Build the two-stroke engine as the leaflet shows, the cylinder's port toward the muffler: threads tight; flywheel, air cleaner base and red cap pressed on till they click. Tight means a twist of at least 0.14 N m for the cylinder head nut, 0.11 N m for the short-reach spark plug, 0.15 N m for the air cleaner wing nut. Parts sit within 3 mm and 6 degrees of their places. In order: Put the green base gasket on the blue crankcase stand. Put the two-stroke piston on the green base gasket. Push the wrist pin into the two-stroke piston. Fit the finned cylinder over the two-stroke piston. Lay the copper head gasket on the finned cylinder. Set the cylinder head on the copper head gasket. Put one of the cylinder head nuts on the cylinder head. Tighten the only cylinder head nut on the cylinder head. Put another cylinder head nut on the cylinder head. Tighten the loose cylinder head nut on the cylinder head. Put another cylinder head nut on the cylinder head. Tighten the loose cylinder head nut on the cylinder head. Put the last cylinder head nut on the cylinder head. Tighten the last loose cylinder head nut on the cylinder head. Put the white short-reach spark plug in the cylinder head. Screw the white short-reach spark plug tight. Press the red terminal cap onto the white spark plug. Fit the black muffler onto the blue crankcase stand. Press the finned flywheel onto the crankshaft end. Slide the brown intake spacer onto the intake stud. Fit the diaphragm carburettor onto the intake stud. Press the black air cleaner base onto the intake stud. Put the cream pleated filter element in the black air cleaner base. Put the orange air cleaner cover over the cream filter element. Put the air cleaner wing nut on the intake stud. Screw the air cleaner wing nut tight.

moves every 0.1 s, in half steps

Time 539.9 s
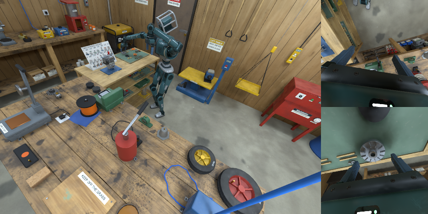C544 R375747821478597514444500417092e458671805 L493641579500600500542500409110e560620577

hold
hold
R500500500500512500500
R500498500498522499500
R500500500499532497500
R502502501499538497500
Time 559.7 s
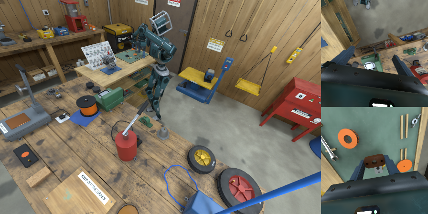C544 R421740834500600500418500557055e463640792 L476641554500600500542500409110e542620552

R498506407500514500500
R494506387500520500500
R487506376496522505500
R481506373494520513500
R477506373491516522500
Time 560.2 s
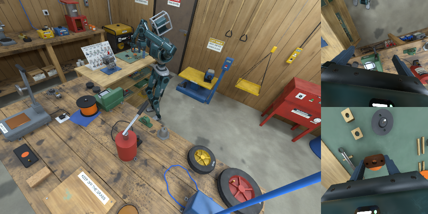C544 R418742803493600499429496570055e461626786 L476641554500600500542500409110e542620552

R473506372488514530500
R469504371484514537500
R469502373479516540500
R467502372476518543500
R467502372472522543500
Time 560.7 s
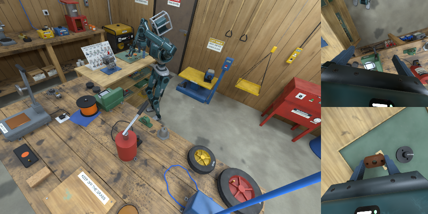C544 R410743769458590486444486582055e462624785 L476641554500600500542500409110e542620552

R467500372469526545500
R467498372468528542500
R468498375468532540500
R468498377469536538500
R471498378470540537500
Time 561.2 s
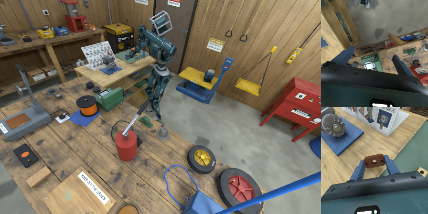C544 R401742735423562482476497597055e460649793 L476641554500600500542500409110e542620552

R475498381472542535500
R477498388479542533500e473702452
R478498390483542533500e473696418
R482498392487542529500
R487500395492542527500
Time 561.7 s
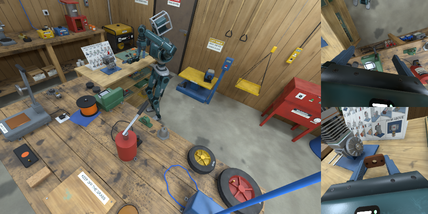C544 R396742705407535508513513598055e453700777 L475641554500600500542500409110e542620552

R488500391498542527500
R490502386504542526500
R492500380509540524500e504582306
R494500379514538521500e531562302
R496502387518532516500e547538311
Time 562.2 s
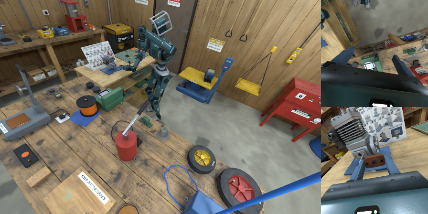C544 R393742675412511545547512588055e454727728 L475641554500600500542500409110e542620552

R493504395522526509500e546510328
R487504414520518504500e532488359
R479506439515510500500e516476396
R470506474511506499500e502478440
R465504504506504500500
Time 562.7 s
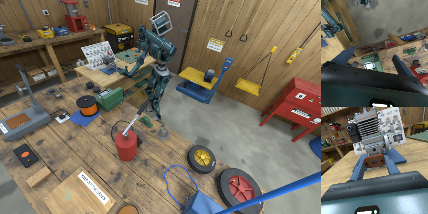C544 R388743659419500558558501581055e461724694 L476641554500600500542500409110e542620552

R473502512
R485500508
hold
hold
hold
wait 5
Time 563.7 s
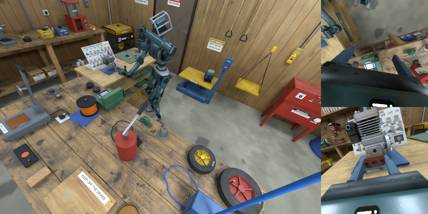C544 R385743660419500558558500581055e459724694 L476641554500600500542500409110e542620552

R497500503502500501500
R494498506
R491498508
R491498508
R493498508
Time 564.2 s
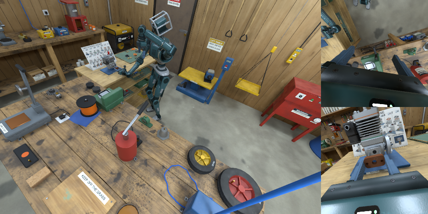C544 R383743662419500558558500581055e459724695 L476641554500600500542500409110e542620552

R494498506
R494500506
R492500506
R492500504
R492500504
